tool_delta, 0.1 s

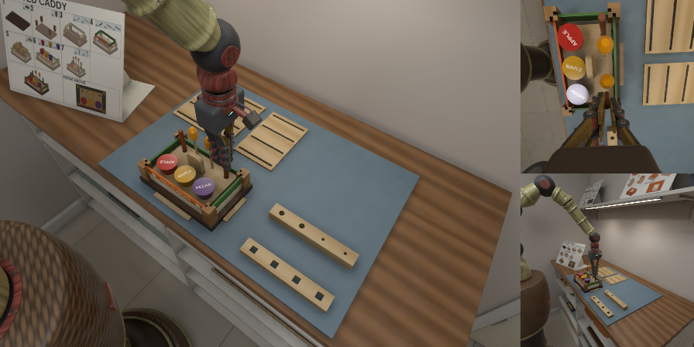R -63 565 476, 0 100 0, 60 0 80, 9. Base. Camera 695, 2 79 61, 100 -3 0

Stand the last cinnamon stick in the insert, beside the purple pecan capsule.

R501500501500500500515 B500500500
